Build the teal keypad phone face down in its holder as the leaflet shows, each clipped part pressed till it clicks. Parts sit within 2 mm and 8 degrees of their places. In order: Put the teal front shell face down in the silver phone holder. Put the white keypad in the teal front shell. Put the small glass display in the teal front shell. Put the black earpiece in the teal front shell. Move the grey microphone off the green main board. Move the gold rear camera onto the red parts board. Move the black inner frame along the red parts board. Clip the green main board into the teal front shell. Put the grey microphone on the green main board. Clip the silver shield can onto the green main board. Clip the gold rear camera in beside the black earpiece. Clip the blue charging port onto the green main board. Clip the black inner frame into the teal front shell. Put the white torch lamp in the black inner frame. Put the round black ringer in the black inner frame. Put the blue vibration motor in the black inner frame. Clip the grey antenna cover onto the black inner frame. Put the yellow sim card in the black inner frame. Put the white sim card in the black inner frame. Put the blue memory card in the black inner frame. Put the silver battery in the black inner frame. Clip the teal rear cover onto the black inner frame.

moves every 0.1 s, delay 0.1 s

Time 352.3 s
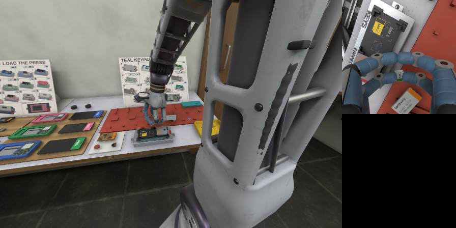C534 R483581354483598487432498574000t518492630i518505630m482513631r482489631e525474286 E459534

R497500495501456499500
R497499494502456500500
R497500494502456500500
R497500494502456500500
R497500494501456500500i500498499
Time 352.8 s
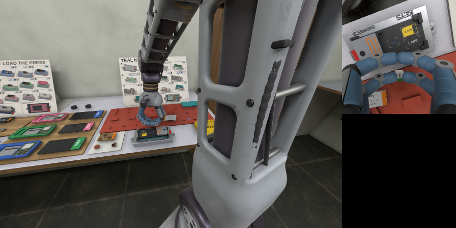C534 R482581351497598482400498505000t518492630i518505630m482513631r482489631e522474289 E459534

R497499494501456501500
R497499494501456501500
R498500493501456501500
R498500493501456501500
R498500493501456502500
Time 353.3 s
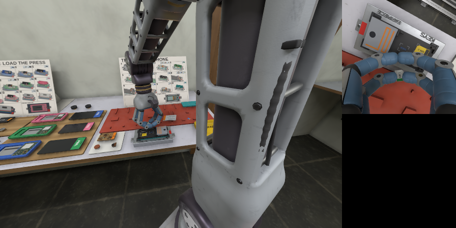C534 R481581348508599486425497434000t518492630i518505630m482513631r482489631e521474288 E459534

R497500492500456502500
R497501492500456502500
R498503493500457502500
R499504493500459502500
R499504495500470501500
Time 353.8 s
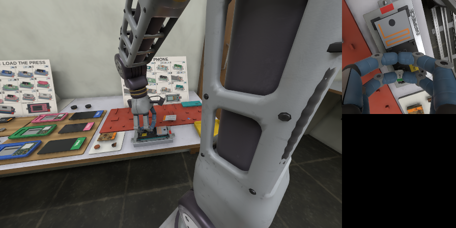C534 R480582345512599495492496400000t518492630i518505630m482513631r482489631e522474284 E459534

hold
R500501500500497500500
hold
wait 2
R499502500502502500500
R499504500503503499500
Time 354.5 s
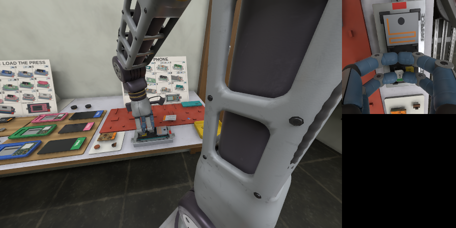C534 R480583344513599497511496401000t518492630i518505630m482513631r482489631e523473282 E459534

R500505499
R500505500
hold
hold
hold
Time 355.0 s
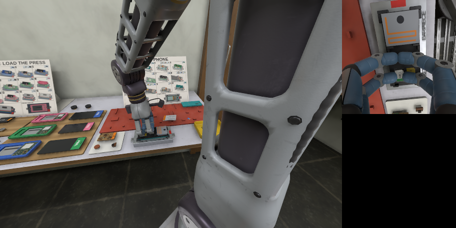C534 R480585344514599500509498400000t518492630i518505630m482513631r482489631e523473283 E459534

hold
hold
R500499500
R500499500499500500500
R500499501495498499500
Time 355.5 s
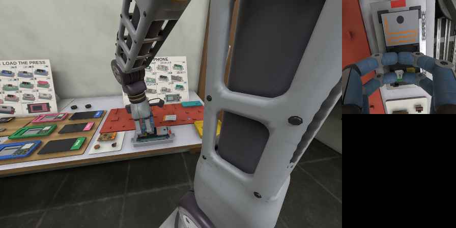C534 R480584344513599499508498400000t518492630i518505630m482513631r482489631e523473282 E459534

R500500501493496499500
hold
R500501500
hold
hold
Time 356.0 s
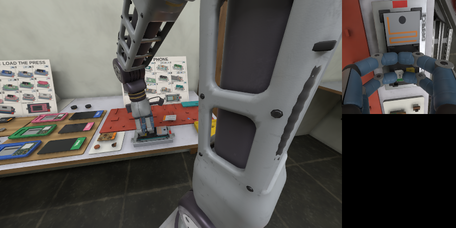C534 R480584344514599493512492401000t518492630i518505630m482513631r482489631e521474285 E459534

hold
hold
hold
Rt500499500i500501500m500498499r500502499
R500500500t500495500i500507500m500501499r500498499
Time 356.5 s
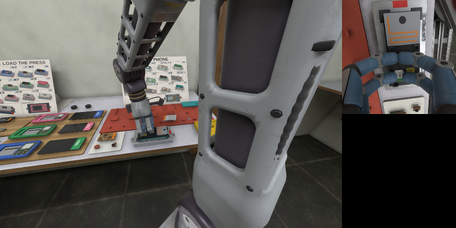C534 R480584344514599494512492401000t518492630i518505630m482513631r482489631e521474285 E459534

Rt500492501i500510501m500503500r500496500
Rt500494500i500509500m500503500r500495500
Rt500497500i500505500m500503500
Rm500502500
hold
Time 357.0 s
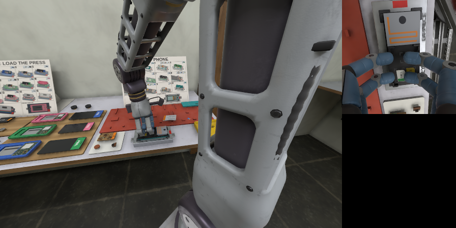C534 R480584344514599494512492401015t518484630i518515630m482516630r482484631e521474285 E459534

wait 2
Rr500501500
hold
R501497501
R505492502
R512489506
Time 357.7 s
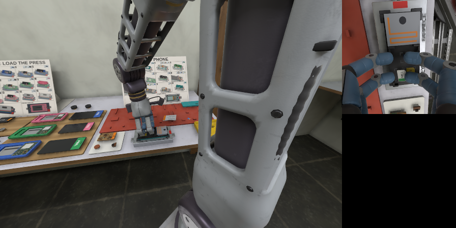C534 R480584344514599494512492401015t518484630i518515630m482516631r482485630e521474285 E459534

R525492513m500499500
R532496518
R530500516
R520501510
R510501505
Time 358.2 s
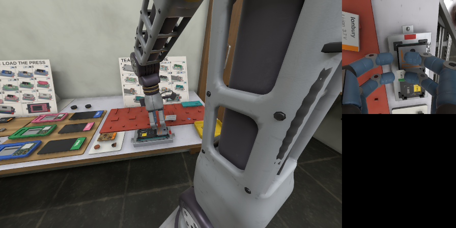C534 R493581351514599493512492401015t518484630i518515630m482516631r482485630e524473283 E459534

hold
hold
hold
R488500495503501498500t500499500i500501500m500501500r500498500
R476499490506502497500t500498500i500502500m500502500
R469500487507502497500t500497500i500503500m500504500r500497500
